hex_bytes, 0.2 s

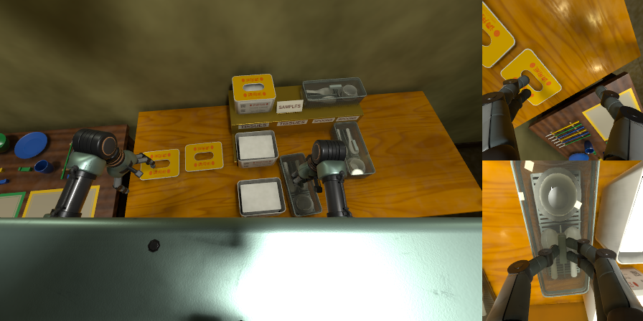R 230 752 259, -6 100 -2, -99 -6 -15, 7, tips 0 -12 145, 12 12 147, -12 12 146. L -361 687 253, 0 100 0, -54 0 -84, 102, tips 0 60 145, 12 -59 147, -12 -58 147. Base. Head 0 65. Camera 834, 0 91 42, 100 0 0

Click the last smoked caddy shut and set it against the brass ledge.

7F37EF773800800800FFF800800800800800800800800800800800800800800800309800800800800800800800800800800800800800800
